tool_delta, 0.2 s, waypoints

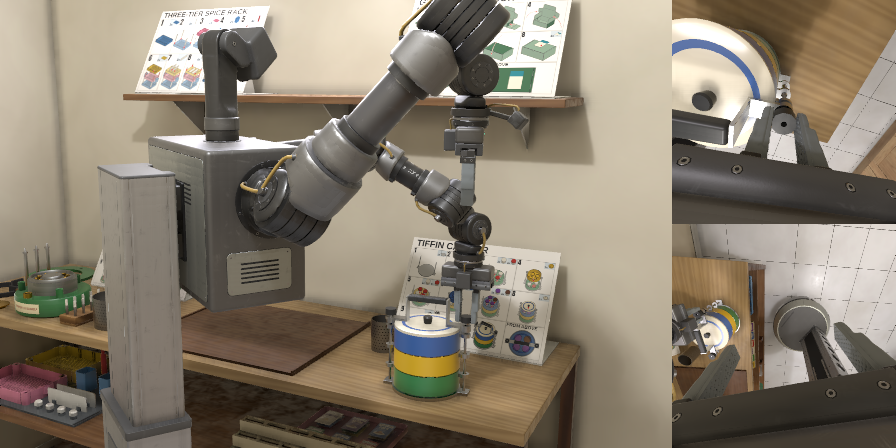R 236 200 1327, 0 100 0, -20 0 -98, 110. L 296 529 1631, 0 100 0, 92 0 -39, 25. Camera 715, 0 19 98, 100 0 0

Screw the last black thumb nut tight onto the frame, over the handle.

R500500500499500499500 L500500500500500499510
